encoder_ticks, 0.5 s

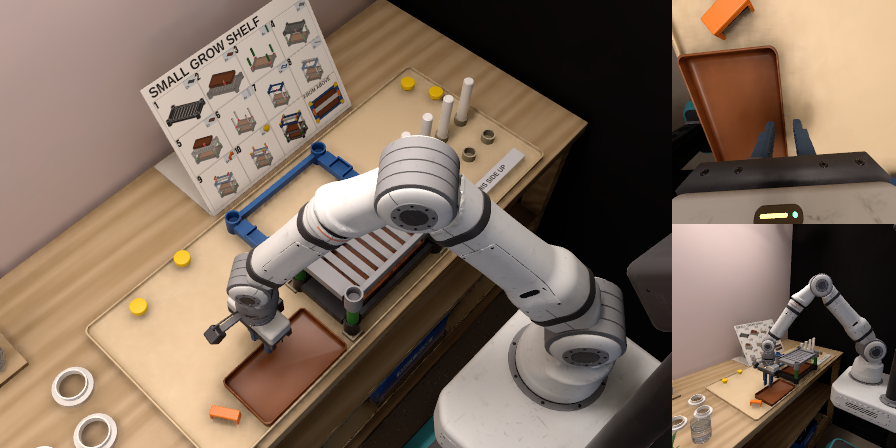R joints -37 38 109 0 32 125, 470 303 35, 0 0 -100, 100 2 0, 25. Torso joints 481. Base. Camera -27 625 1286, 39 -40 -83, -71 -70 0
1633,2485,3289,2048,2416,3472,25,481,0,0,2048

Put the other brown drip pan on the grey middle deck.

1633,2494,3290,2048,2406,3471,19,481,0,0,2048
